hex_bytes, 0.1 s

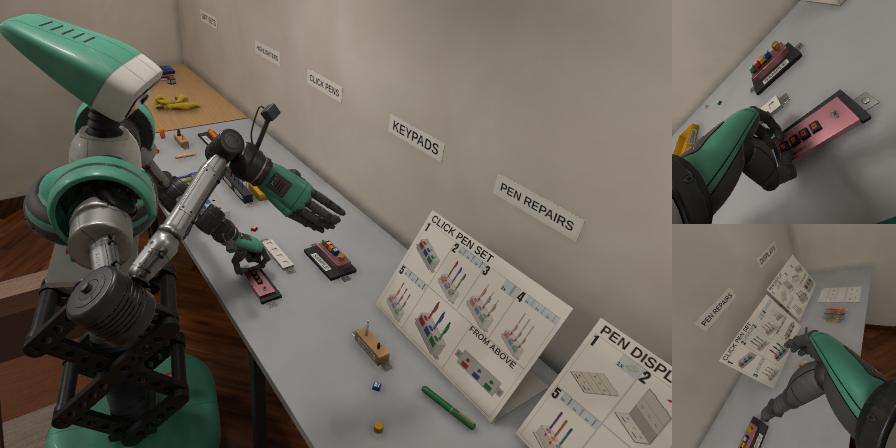R -4 511 883, 50 59 64, 67 20 -71, 96, tips 15 -12 123, 21 106 124, 4 106 125, -13 107 122, -28 104 102. L -191 903 1121, -3 100 0, -86 -2 -51, 11, tips 18 -29 106, 18 -64 108, 6 -45 63, -10 -43 56, -22 -42 51. Base. Camera 919, 3 54 84, 100 -6 0

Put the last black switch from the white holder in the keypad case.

8008008008008008000008008008008008008008008008008008008008008008008017FE7E582580A7E4E17800800800800800800800800800800800800800800800800800800
